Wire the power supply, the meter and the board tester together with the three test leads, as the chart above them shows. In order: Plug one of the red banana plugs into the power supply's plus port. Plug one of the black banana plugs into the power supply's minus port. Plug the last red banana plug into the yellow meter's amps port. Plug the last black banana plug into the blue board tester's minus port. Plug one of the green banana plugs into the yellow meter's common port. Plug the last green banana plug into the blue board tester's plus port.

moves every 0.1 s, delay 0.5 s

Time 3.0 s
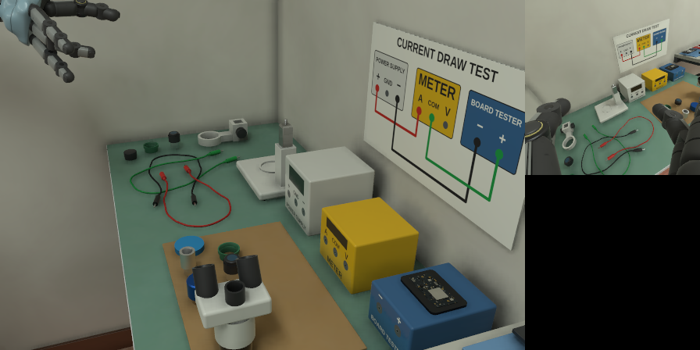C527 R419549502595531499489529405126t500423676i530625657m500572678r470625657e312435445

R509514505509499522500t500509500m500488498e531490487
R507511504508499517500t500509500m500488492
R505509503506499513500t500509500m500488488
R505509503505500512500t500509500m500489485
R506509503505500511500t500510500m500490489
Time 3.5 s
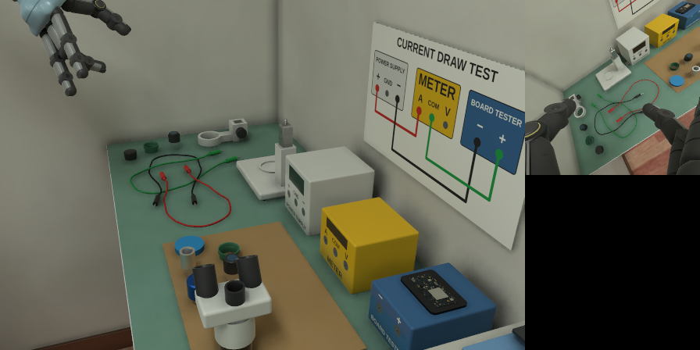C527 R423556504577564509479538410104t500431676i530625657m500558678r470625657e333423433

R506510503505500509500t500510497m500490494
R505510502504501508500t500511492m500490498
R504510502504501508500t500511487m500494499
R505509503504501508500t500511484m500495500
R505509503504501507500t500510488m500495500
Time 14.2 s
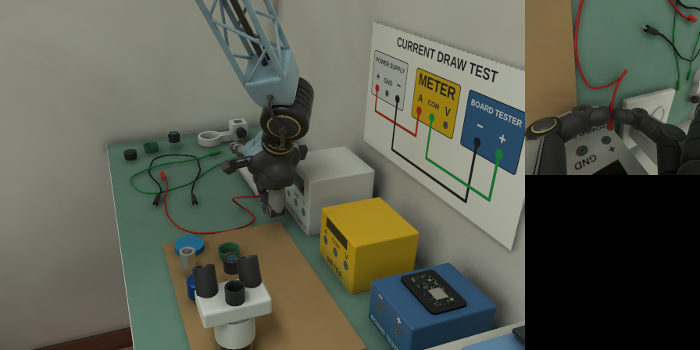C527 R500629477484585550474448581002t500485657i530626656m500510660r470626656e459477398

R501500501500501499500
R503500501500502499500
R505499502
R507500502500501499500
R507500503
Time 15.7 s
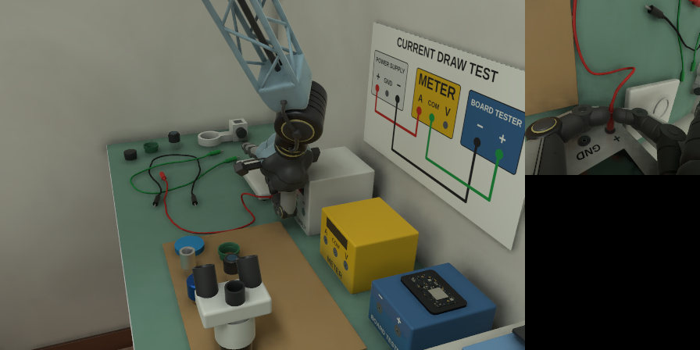C527 R506630479486585551475447581002t500484657i530626656m500510660r470626656e461480399

Rr500499500
hold
R511499503
R512499503
Ri500504497r500497503
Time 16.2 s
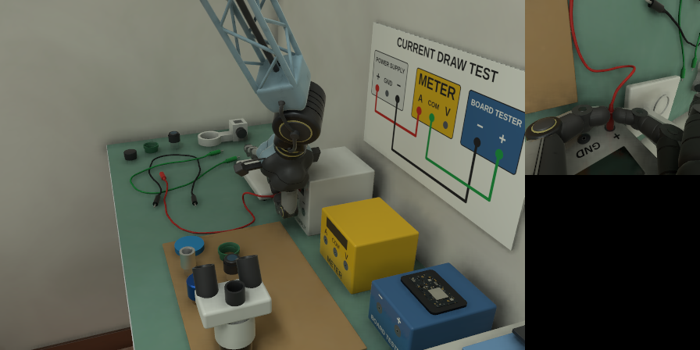C527 R507630480488585552476447581002t500484657i530621660m500510660r470630652e461480398

R513499503r500494506
Ri500502498
hold
Rr500493506
R513499504
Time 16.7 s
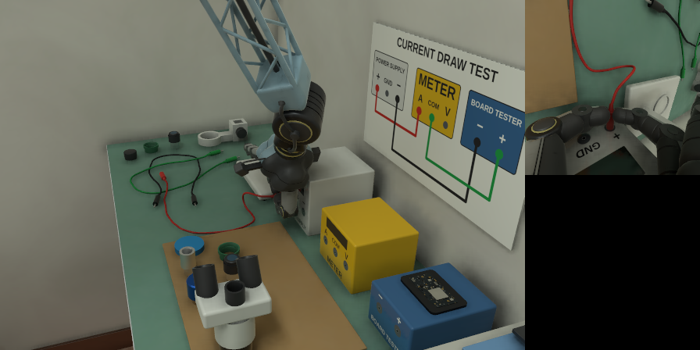C527 R507630480488585552476447581002t500484657i530623658m500510660r470627654e461481398

hold
R511499503
R509499502
R505499501
R502499500
R500499499
R498500498
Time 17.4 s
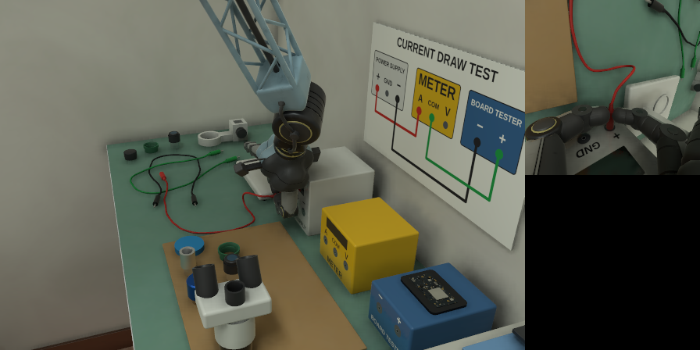C527 R507630480488584552476446581002t500484657i530626656m500510660r470626655e462481398

hold
R498500499
hold
hold
hold
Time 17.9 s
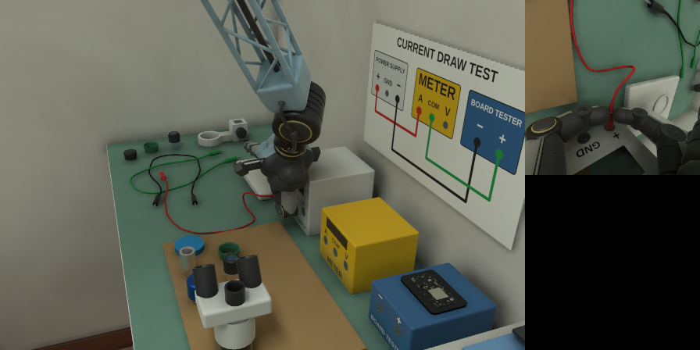C527 R507630480488584552476446581002t500484658i530626656m500510660r470626656e461480397

hold
hold
R499500500r500503498
Rr500502499
R499500500
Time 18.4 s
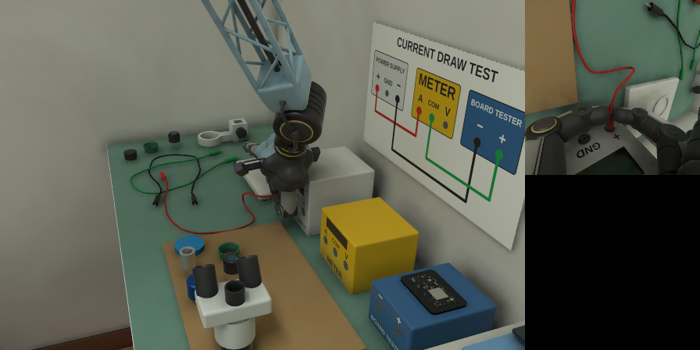C527 R507630479487584552475446581002t500484658i530626656m500510660r470624657e461480398

Rr500501499
hold
Rr500500499
R498500500
R496500499
R492500497
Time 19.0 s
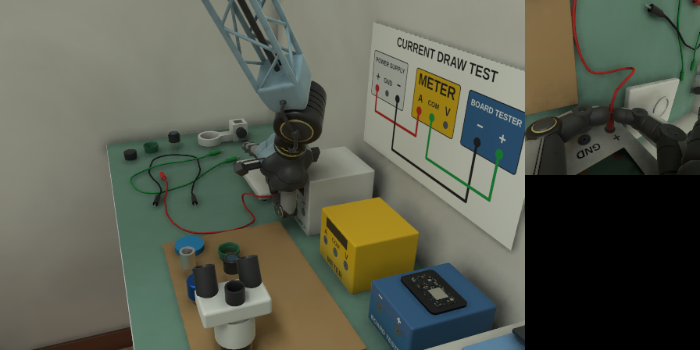C527 R506630479486585551475447581002t500484658i530626656m500510660r470626656e461480398

R488499496
R488499496500499501500
R491499496500498501500e497495502
R494500497e498497503
Re499498502
hold
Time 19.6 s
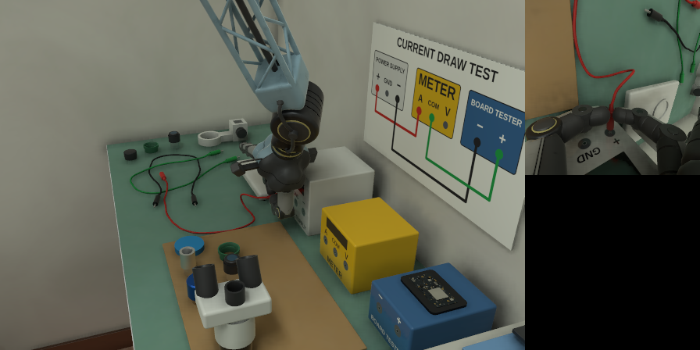C527 R504630479486585551475447581002t500484657i530626656m500510660r470626655e461479398

hold
hold
hold
hold
R501499500
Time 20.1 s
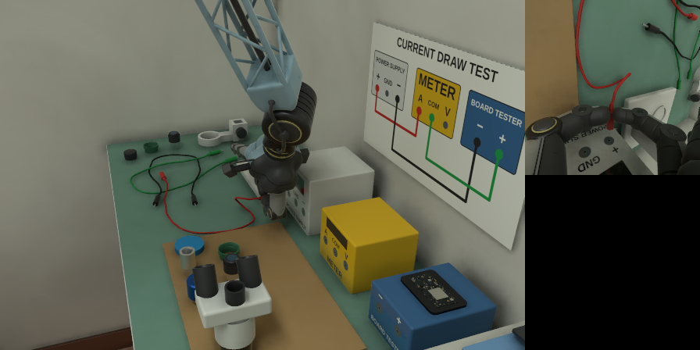C527 R501629477485585551474447581002t500484657i530626656m500510660r470625655e460477398

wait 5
R501500501
R503500501499500501500
R505500502
R506500502
R506500502
R508499502
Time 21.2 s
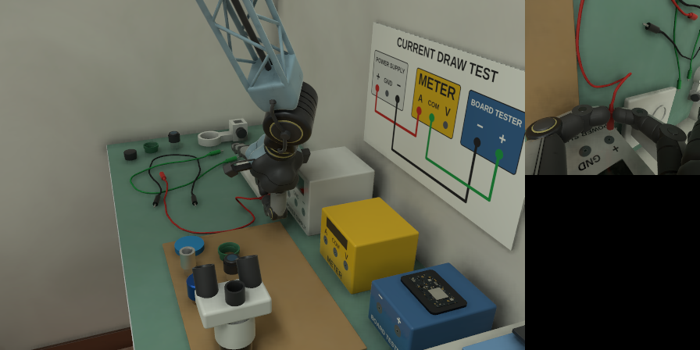C527 R501629477484585551474447581002t500484657i530626656m500510660r470625655e460477398

R509499503
R509500503
R507499502
R506499502
hold
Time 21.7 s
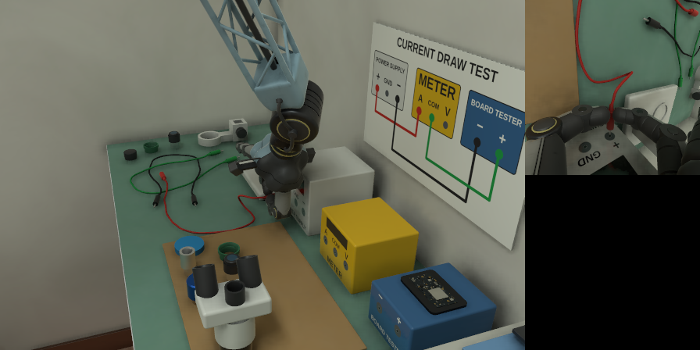C527 R503629478483585550475447581002t500484657i530626656m500510660r470625655e460479400

R505498501
hold
hold
R504499500
R503499500
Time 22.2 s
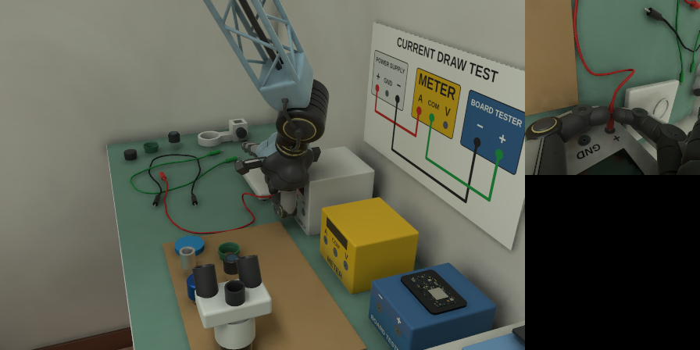C527 R506630479484585550475447581002t500484657i530626656m500510660r470625655e461480401

R502499500
R501499500
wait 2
Rt500510494m500483489r500500501
R502499500t500501500m500499500r500501500
Rt500499500m500500501r500499500
R502499500m500501500r500500499
R502499500t500499499
Rt500499499m500501499r500500499
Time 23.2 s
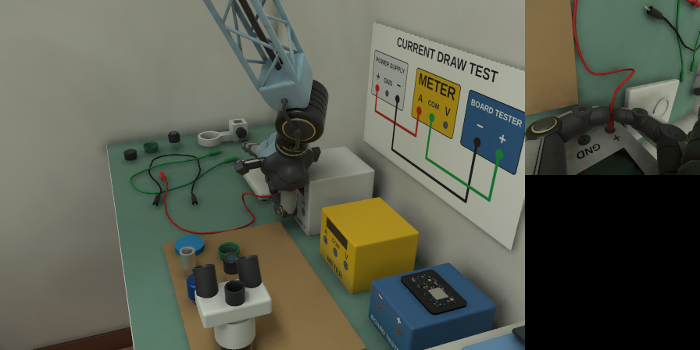C527 R506630479485585551475447581002t500484657i530626656m500510660r470625655e461480400

Rt500495499m500505499
Rt500490501m500511499r500501500
Rt500492500
Rt500496501i500499501m500506500
Rt500501500r500499501
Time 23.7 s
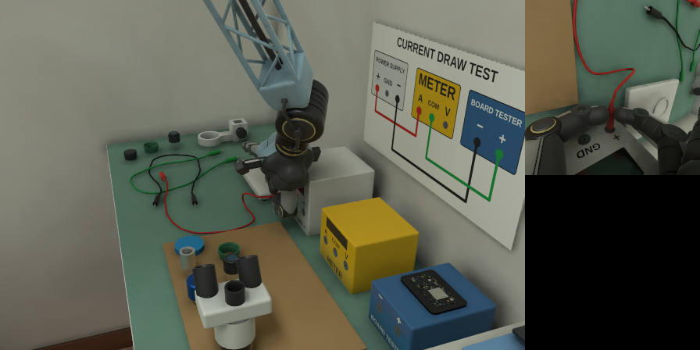C527 R506629479485585551475447581005t500483658i530626656m500512661r470625656e461480400

hold
Rm500499500r500499501
hold
R501500500497498500500
R501500500493498499500
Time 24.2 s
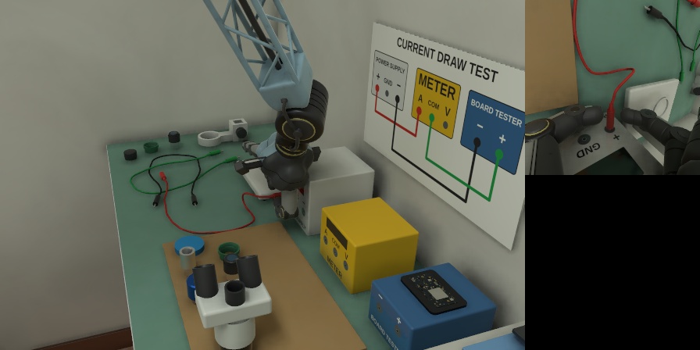C527 R506629479485585551475447581023t500475658i530625656m500522660r470626656e461480400

R500500501488498498500
R499501502484499496500e478487550
R499502502481500495500r500498502e474488554
R499502501480500494500e473492554
R499502501480500494500e472495554
R498502502480501494500e471499553
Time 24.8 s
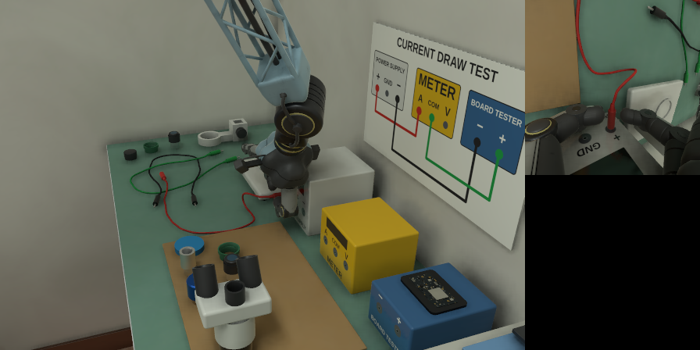C527 R506629479486588546474452584020t500477658i530625657m500521660r470626656e459478403

R498502502483501495500r500499501
R499501501486501495500
R500500500491500497500
hold
Rr500501499
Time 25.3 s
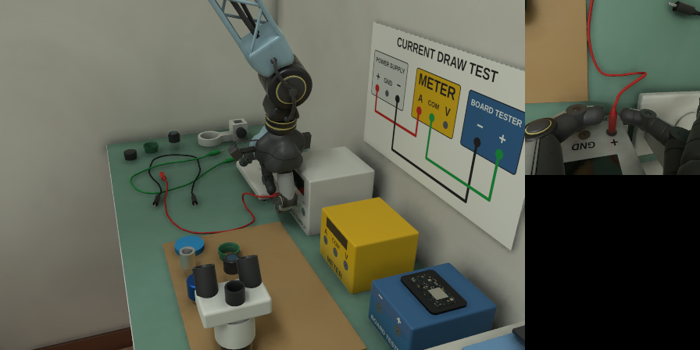C527 R506631478495598516470483594020t500477658i530625657m500521660r470624657e448473427

R500501500
hold
hold
Rt500502500m500498500
Rt500505500m500495500
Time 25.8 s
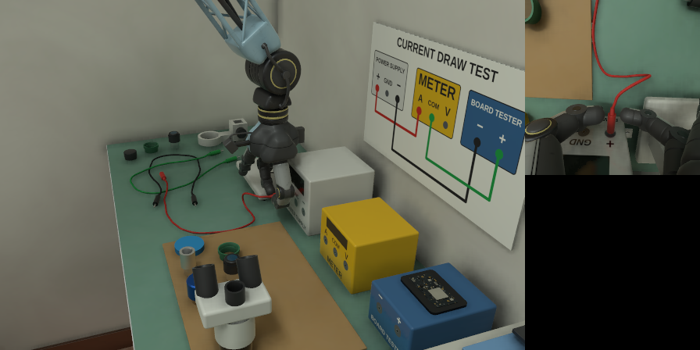C527 R506631479500600501470500595020t500477658i530625657m500521660r470624658e439474443

hold
Rt500504500m500495500
Rt500503500m500495500
Rt500503500m500495500
Rt500498500m500499500
Rt500504497i500498502m500492495r500498502
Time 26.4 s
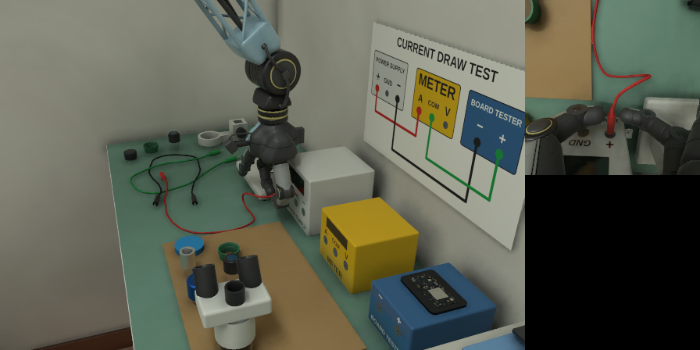C527 R506631479500600500470500595017t500478658i530625657m500519660r470625657e439474443

Rt500512492i500494505m500480487r500494505
Rt500519487i500493506m500471478r500493506
Rt500519488i500493506r500493506
Rt500520488i500492506m500471480r500492506
Ri500492506r500492506
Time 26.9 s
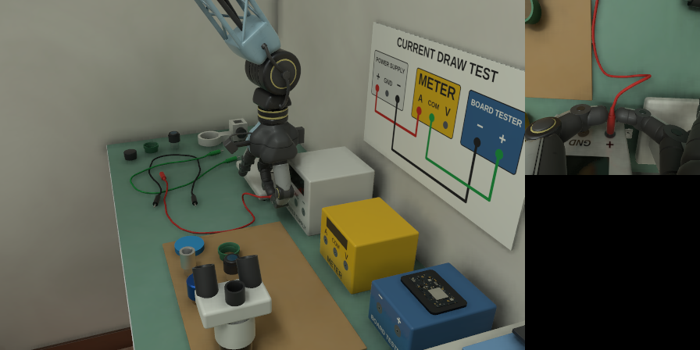C527 R506631479500600500470500595009t500482658i530625657m500514660r470625657e439474443

Ri500492506r500492506
Ri500492505r500492505
Ri500511491r500510492
Ri500511491r500516487
Ri500515488r500518486
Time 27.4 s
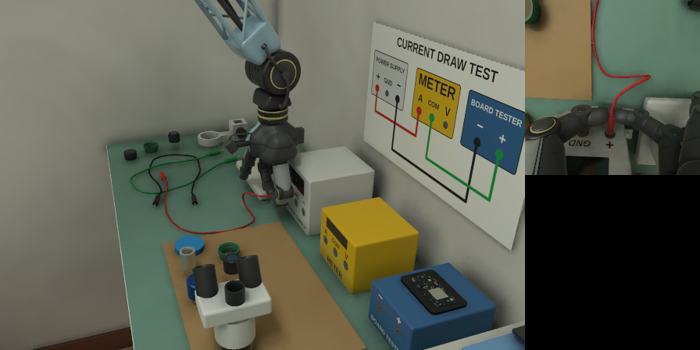C527 R506632479500600500470500595004t500484656i530617664m500511658r470617664e439474443

Ri500510492r500516484
Rr500514485
Rr500510489
Rr500505495
hold
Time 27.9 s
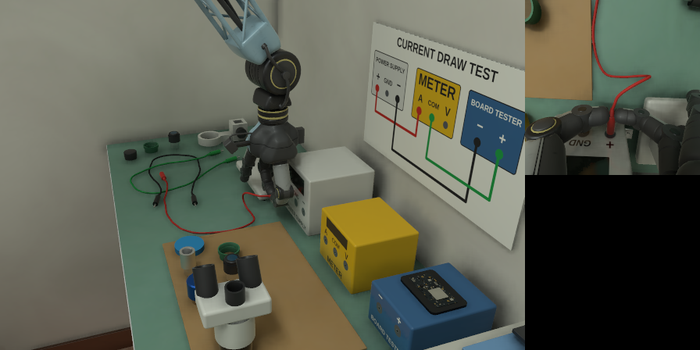C527 R506631479500600500470500595004t500484657i530617664m500512658r470617663e439474443

hold
hold
R502499501
R504499501
R508499502
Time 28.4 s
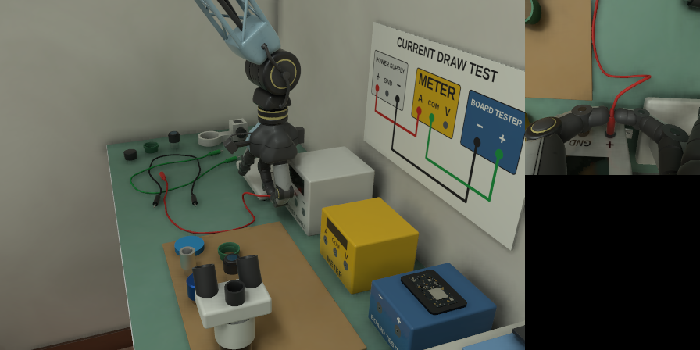C527 R506631479500600500470500595004t500484657i530626656m500512659r470633648e439474443

R511498503
R512498504500501500500r500489511
R512497505
R511497504r500489511
Rr500490509
Rr500491508
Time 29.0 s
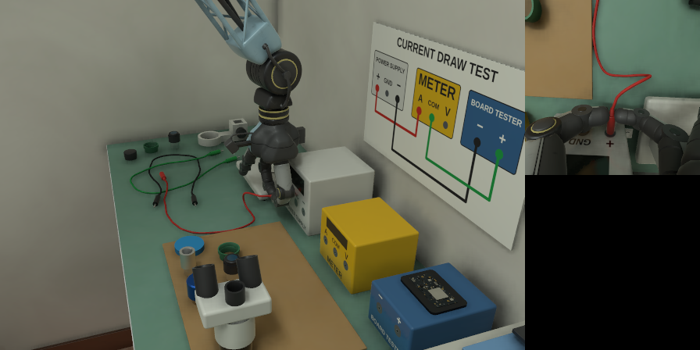C527 R506631479500600500469500595004t500484657i530626656m500512659r470633648e439475443

Rr500494505
hold
R509498503
R507498502
R504498501
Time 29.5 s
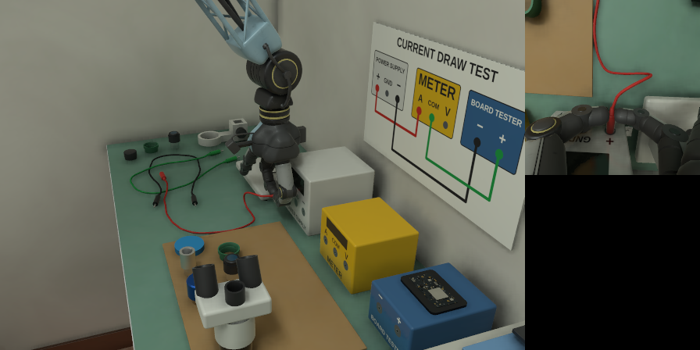C527 R507631479501600500468500595004t500484657i530626656m500512659r470622660e439475443

R501498500r500507494
R499498500
R498498499
Rr500507494
Rr500507494
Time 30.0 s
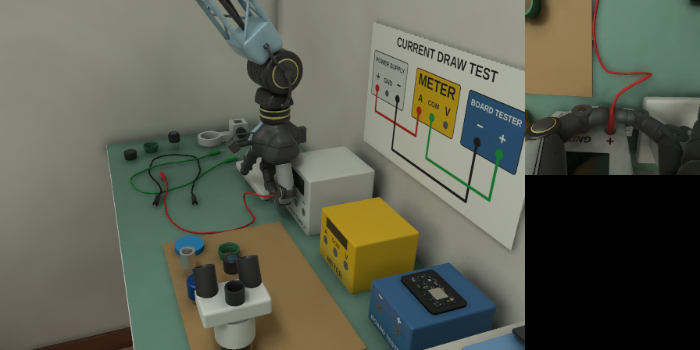C527 R507631479501600500469500595004t500484657i530626656m500512659r470615665e439475443

Rr500507494
hold
Rt500514491m500477485r500501499
Rt500505497m500491496r500499500
R499499500t500499500m500499500r500499501
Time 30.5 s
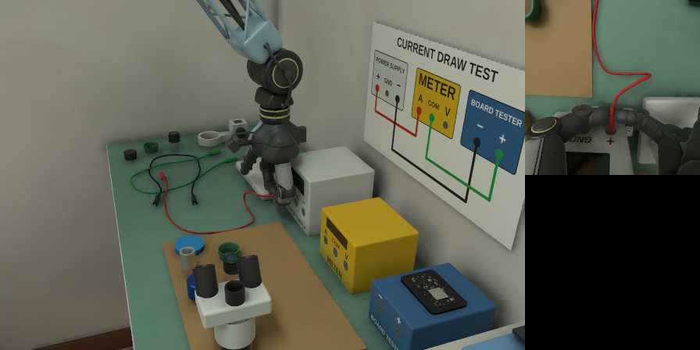C527 R507631479500600500470500595004t500484657i530626656m500512659r470619662e439475443

Rm500500499
Rt500500499m500500499
Rt500500499m500500499
Rt500497499m500502499
Rt500493500m500507500r500501499
Rt500492500i500499501m500508500r500501499
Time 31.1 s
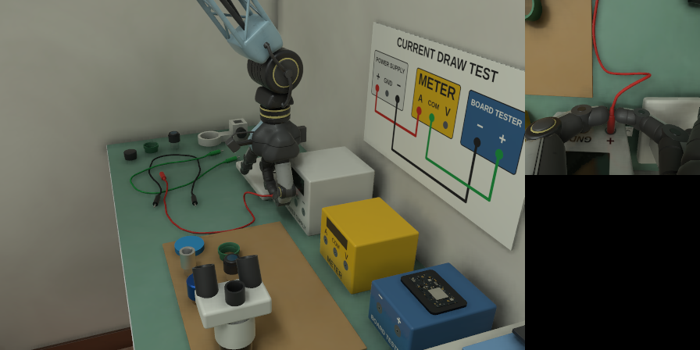C527 R507631479500600500470500595006t500483657i530626656m500513660r470621660e439475443

Rt500495501m500506501
R500499500t500500501m500501501r500502498
R499497500t500499500m500503500
R498494499t500499500r500503497
R496489500t500498500
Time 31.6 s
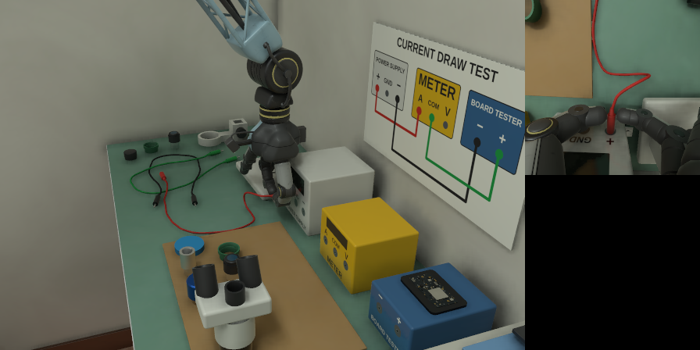C527 R506631479500600500470500595015t500479657i530626656m500517659r470623659e439475443

R493484501
R488481502500501500500r500504496
R484481503501503499500
R481483505503506498500
R479486506504509496500
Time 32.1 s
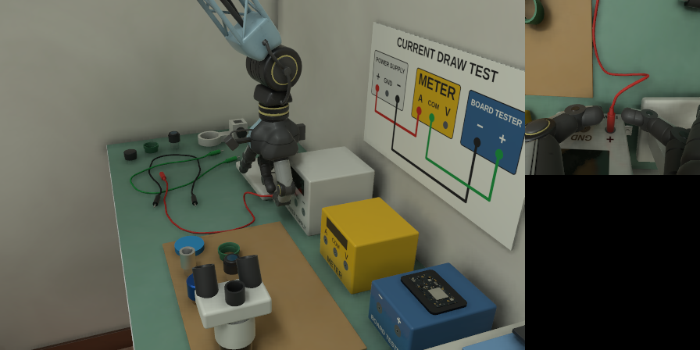C527 R506629479500600500470500595024t500475657i530625656m500523660r470622659e438474443

R479491506505512495500
R479496507507516494500
R481499505509519493500
R484500504511521493500
R486500504512522493500
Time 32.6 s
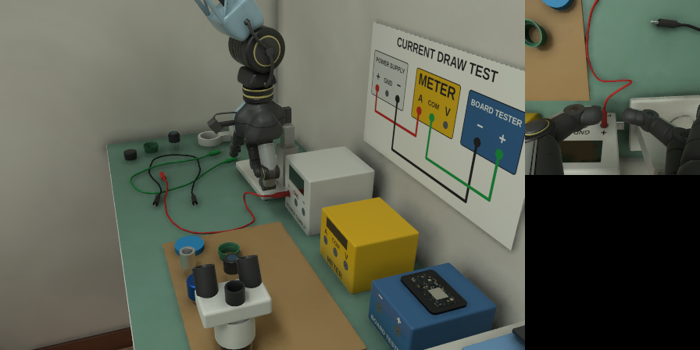C527 R499621480502600502475498597026t500474657i530625656m500524660r470622659e432464442

R486500504513522495500
R486500504513522496500
R486500503513522498500
R485501504512522500500
R486500504512523502500
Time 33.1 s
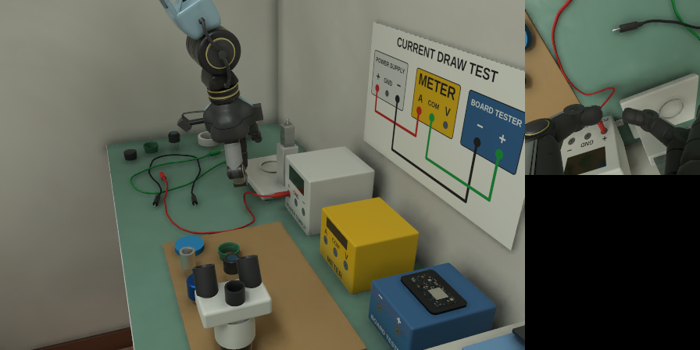C527 R490619484516598513504486599026t500474658i530625656m500524660r470622659e423455442

R486500505511523504500
R486500505510523505500
R485500505509523507500
R486500505508523509500e501499497
R487500505506523510500e491498509
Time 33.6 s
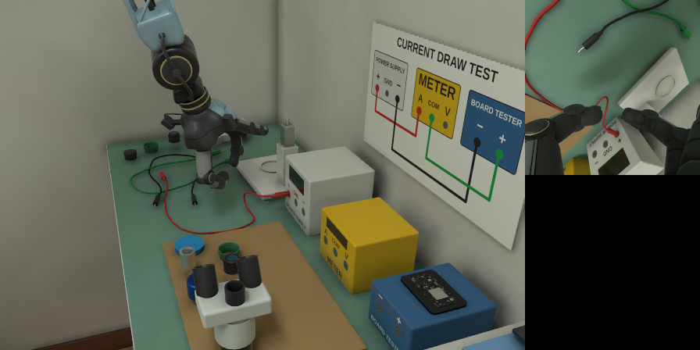C527 R482619486531592526545462581026t500474658i530625656m500524660r470622659e425451435

R487501506503522511500e480497522
R489501505501517509500e474497529
R493501504500512507500
R495501503500510505500
R495500503499510505500
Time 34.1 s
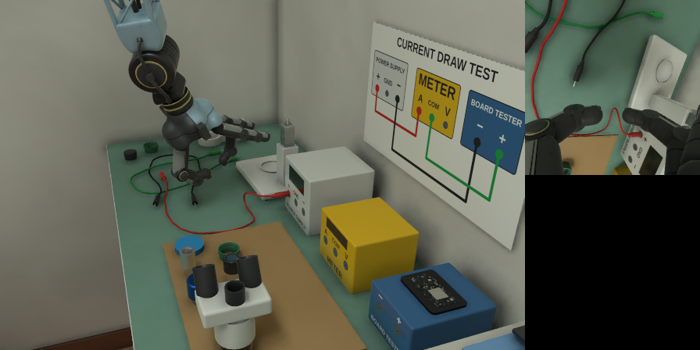C527 R475619489532591527578459547026t500474658i530625656m500524660r470622659e427450431

R494501502499510505500e464505536
R494501503498510505500e464507536
R495501502498510505500
R496501502498510505500
R495503502497511506500e473513528
